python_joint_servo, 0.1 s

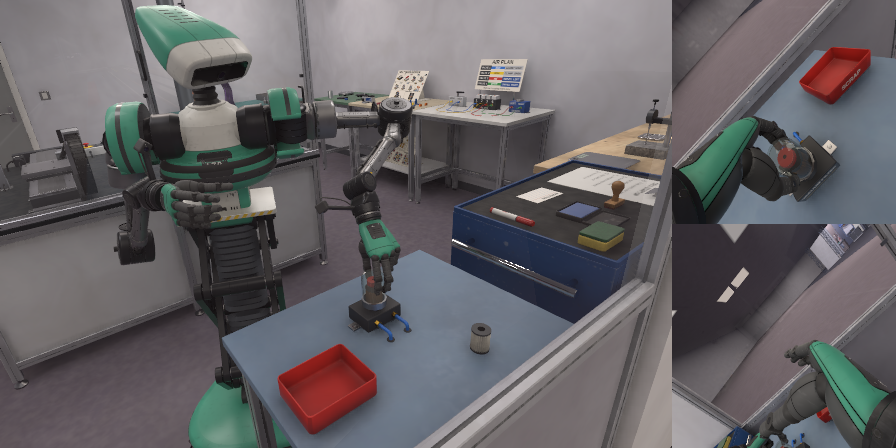R joints 7 10 -20 137 33 -47 73, 421 37 353, 16 99 -4, 98 -15 8, 96, tips 15 -12 123, 21 106 124, 4 106 125, -13 107 122, -28 104 102. L joints 78 88 -96 126 44 -52 64, 426 336 99, -1 -2 -100, -99 -16 1, 48, tips 15 -16 124, 24 -80 125, 6 -79 125, -10 -42 56, -22 -42 51. Torso joints 331. Base. Camera 1204 127 611, -90 15 -41, 20 98 -7
right.servo_j([0.127, 0.171, -0.350, 2.393, 0.584, -0.824, 1.271])
right.gripper.move(0.096)
right.move_thumb(0.015, -0.012, 0.123)
right.move_index(0.021, 0.106, 0.124)
right.move_middle(0.004, 0.106, 0.125)
right.move_ring(-0.013, 0.107, 0.122)
right.move_little(-0.028, 0.104, 0.102)
left.servo_j([1.365, 1.543, -1.669, 2.197, 0.769, -0.916, 1.125])
left.gripper.move(0.048)
left.move_thumb(0.015, -0.016, 0.124)
left.move_index(0.024, -0.080, 0.125)
left.move_middle(0.006, -0.079, 0.125)
left.move_ring(-0.010, -0.042, 0.056)
left.move_little(-0.022, -0.042, 0.051)
torso.move(0.331)
base.move(0.000, 0.000, 0.000)

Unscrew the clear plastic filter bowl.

right.servo_j([0.125, 0.173, -0.347, 2.396, 0.587, -0.824, 1.271])
left.servo_j([1.515, 1.393, -1.807, 2.217, 0.687, -1.314, 1.683])
left.gripper.move(0.033)
left.move_thumb(0.019, -0.044, 0.117)
left.move_index(0.023, -0.063, 0.123)
left.move_middle(0.006, -0.064, 0.121)
left.move_ring(-0.011, -0.043, 0.056)
